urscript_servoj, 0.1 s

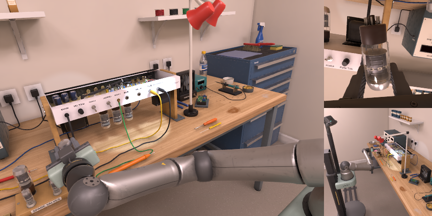R joints -14 117 112 95 149 98 54, 569 461 969, 100 0 0, 0 97 -24, 36. Torso joints 465. Base. Camera 10 489 1291, 76 -50 -42, -57 -82 -6
servoj([-0.2512, 2.0482, 1.9536, 1.6587, 2.6072, 1.7140, 0.9443])
rq_move(172)
set_torso([0.465])
set_base([0.000, 0.000, 0.0000])

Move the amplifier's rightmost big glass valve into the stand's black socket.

servoj([-0.3461, 1.9983, 1.9882, 1.4655, 2.6245, 1.6258, 1.1818])
rq_move(195)
set_base([0.000, 0.000, -0.0001])
